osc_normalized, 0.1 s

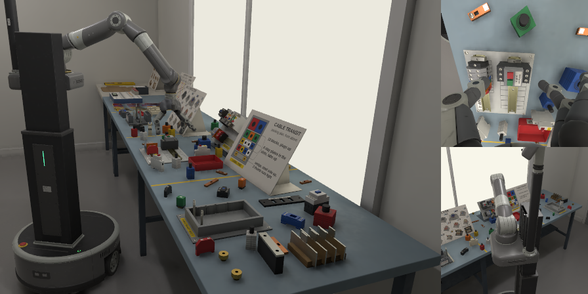R 11 -632 109, -2 2 -100, 48 -88 -2, 101, tips 0 -64 176, 30 124 157, 0 61 178, -30 125 157. Base. Camera -1871 -1135 608, 95 11 -29, 13 -99 3

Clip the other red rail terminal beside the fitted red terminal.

[0.002, 0.004, 0.062, 0.000, 0.000, 0.000, -0.18, 0.000, 0.051, -0.001, 0.000, 0.000, 0.000, 0.000, -0.054, 0.000, 0.000, 0.000, 0.000, 0.000, 0.000, 0.000]
